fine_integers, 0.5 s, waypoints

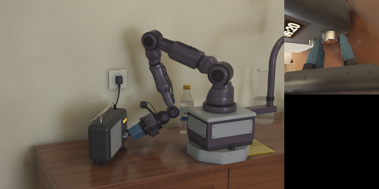R 197 276 53, 22 85 -47, 66 -48 -57, 34. Camera -1499 932 671, 90 -37 -24, -38 -92 -1
19680,27622,5313,-20333,-6473,-6739,3438

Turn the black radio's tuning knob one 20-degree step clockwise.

17024,23668,6503,-19254,-6570,-6397,6588
